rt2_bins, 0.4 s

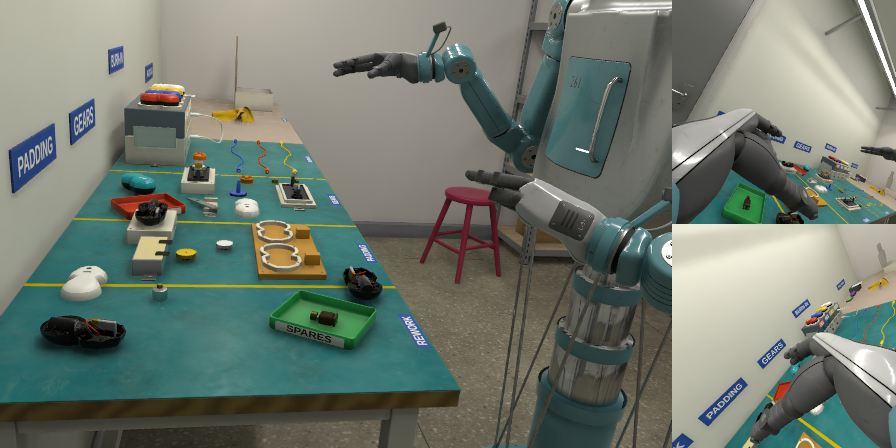R 491 -274 353, 86 46 -24, 47 -88 1, 96, tips 15 -12 123, 21 106 124, 4 106 125. L 362 278 245, 14 -98 -16, -91 -6 -41, 72, tips 15 12 123, 16 -105 124, 6 -43 76. Base. Camera 692 998 431, -14 -94 -31, -99 12 9

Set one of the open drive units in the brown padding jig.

0 128 128 128 128 128 128 57 128 128 128 124 128 128 129 79 98 128 128 128 128 128 128 64 128 128 128 128 128 128 128 128 128 128 128 128
